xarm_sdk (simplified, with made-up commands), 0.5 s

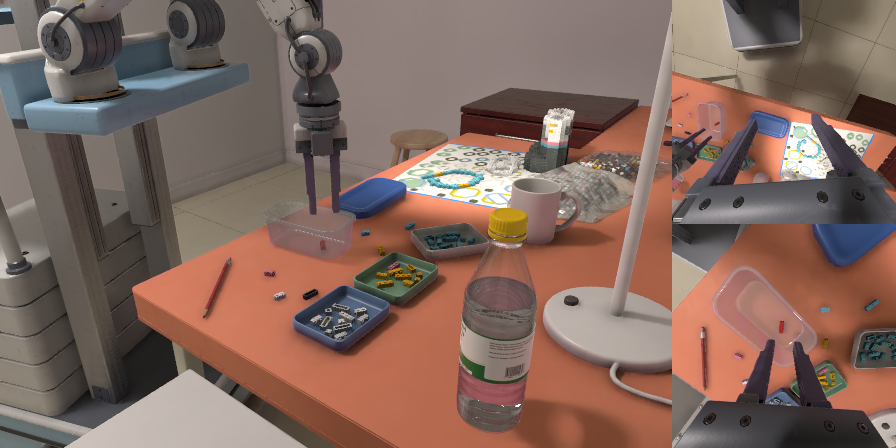R 727 -202 835, 1 0 -100, 91 42 1, 27. L 597 110 1062, 0 0 -100, 0 100 0, 80. Camera 1021 -972 1173, -31 86 -41, 95 32 -4
right.set_servo_cartesian([727.0, -202.4, 835.3, 179.6, 0.3, 114.6])
right.set_gripper_position(283)
left.set_servo_cartesian([596.6, 110.2, 1061.8, 180.0, 0.0, -180.0])
left.set_gripper_position(850)

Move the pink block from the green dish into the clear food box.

right.set_servo_cartesian([783.2, -221.1, 849.5, 180.0, 0.1, 135.2])
left.set_servo_cartesian([596.6, 110.2, 1061.9, 180.0, 0.0, -180.0])
